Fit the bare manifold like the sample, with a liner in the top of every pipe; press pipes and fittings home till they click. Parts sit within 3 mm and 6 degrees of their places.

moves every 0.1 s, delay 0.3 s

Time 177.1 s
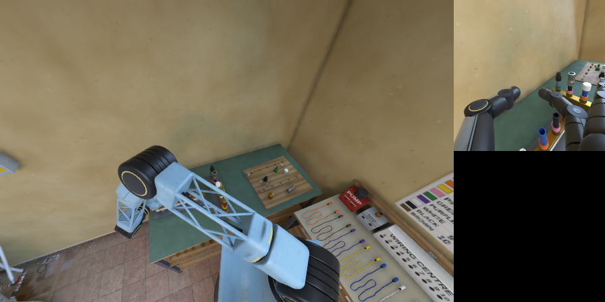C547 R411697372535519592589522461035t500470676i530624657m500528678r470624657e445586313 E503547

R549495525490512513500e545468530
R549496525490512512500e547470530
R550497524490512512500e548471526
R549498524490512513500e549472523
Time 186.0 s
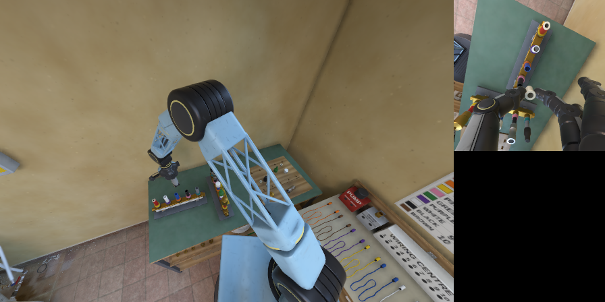C547 R415703375497600503440496580011t500483676i530601673m500517678r470600673e481548327 E503547

R478536490501511501500
R488531494501506501500
R495522497
R499511500
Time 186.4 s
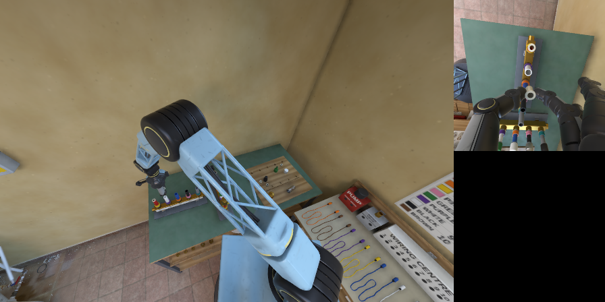C547 R400713367499600504463496593011t500483676i530601673m500517678r470600673e466558321 E503547

hold
Ri500499500m500491496
R501499500
hold
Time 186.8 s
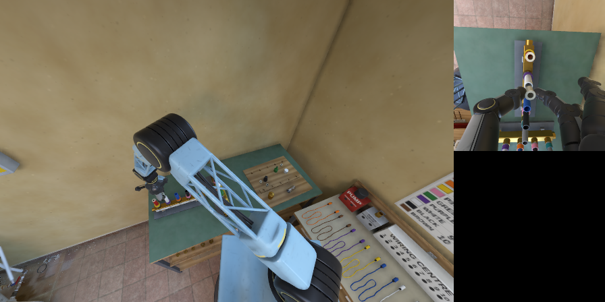C547 R396724366499600504468495595011t500483676i530601673m500517678r470600673e460566321 E503547

hold
R500499500500501500500
R501499501
R501501501
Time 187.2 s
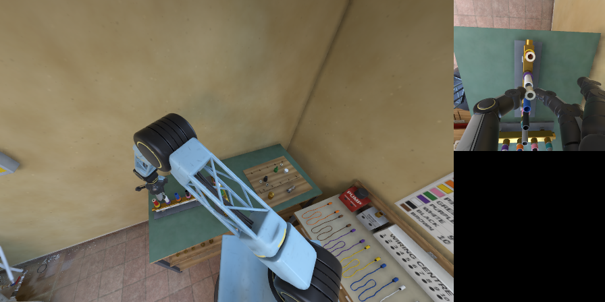C547 R396724366499600505468495595011t500483676i530600674m500517678r470600673e460566321 E503547

R502505500
R502510499
R502511499501500501500
R501511500
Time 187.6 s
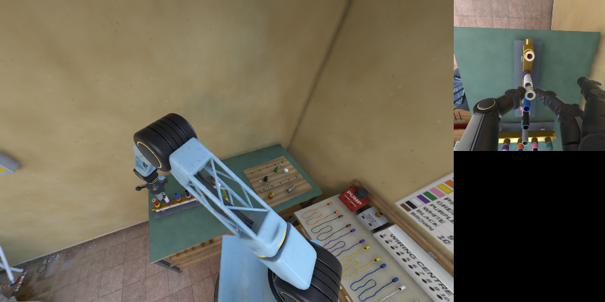C547 R396724366499600505469495595011t500483676i530600673m500517678r470600673e460566321 E503547

R500510500
R500510500
hold
hold
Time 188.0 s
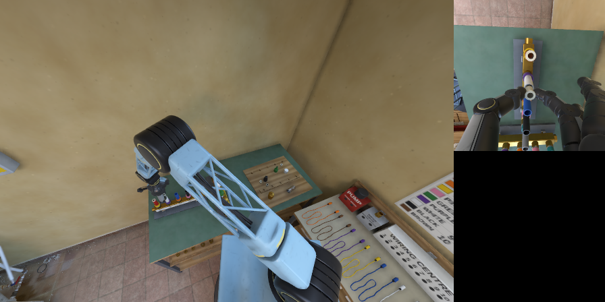C547 R397728366498600505469494595011t500483676i530600673m500517678r470600673e459568321 E503547

hold
R500501500
Rt500504499m500494498
R500501500t500501500m500498500
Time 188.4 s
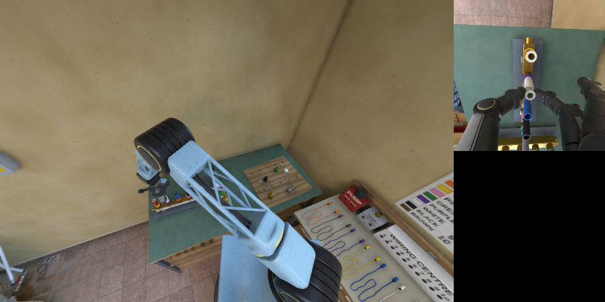C547 R396730366498600505469494595011t500483676i530600673m500517678r470600673e458570322 E503547

Rt500499500m500501500
R500502500
Rt500499500
R500502500t500499500m500501500
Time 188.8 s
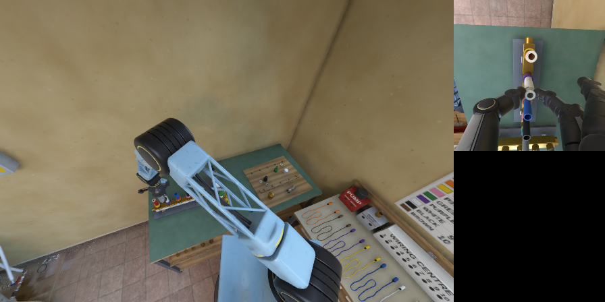C547 R396731366498600505469494595012t500482676i530600673m500518678r470600673e458570322 E503547

R501502501t500496500m500503500
Rt500491500i500508496m500508500r500508496
Rt500486500i500514492m500511500r500515491
R500500500t500486500i500516490m500507500r500518488
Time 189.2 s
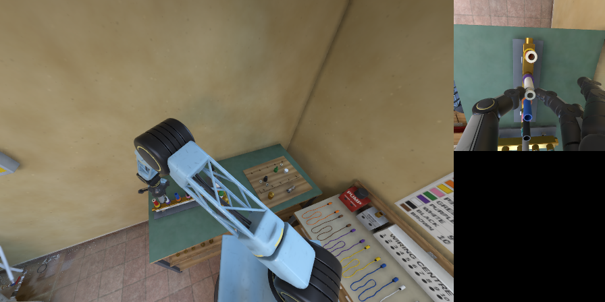C547 R396731366498600505469494595014t500481676i530600673m500519678r470600673e458570322 E503547

R500495499t500494500i500515490r500515489
R502482500t500499500i500512491r500510492
R507469502t500502500r500506495
R521457506t500502500i500503497r500504497
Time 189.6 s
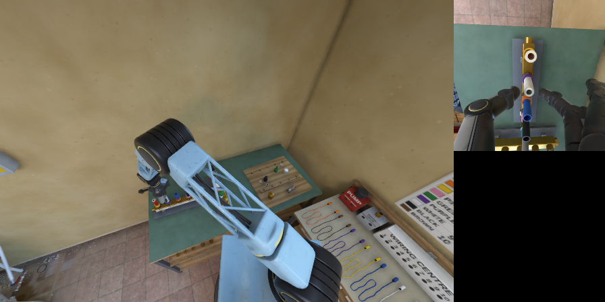C547 R397731366498600505469494595037t500468676i530614665m500528678r470616664e458571322 E503547

R536454510i500503497
R549461514i500504496
R558471517499500499500
R563481519
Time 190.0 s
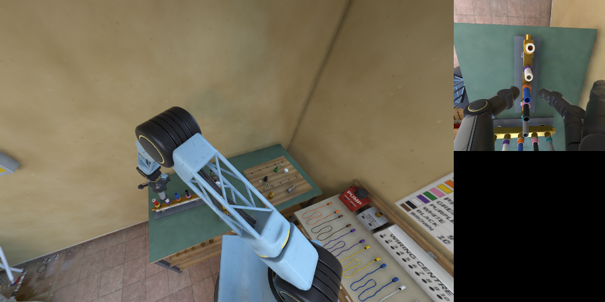C547 R403717368498600506469494595036t500469676i530621660m500528678r470624657e464561321 E503547

R566487520i500503497
R567492520
R566495520
R566499519i500503497
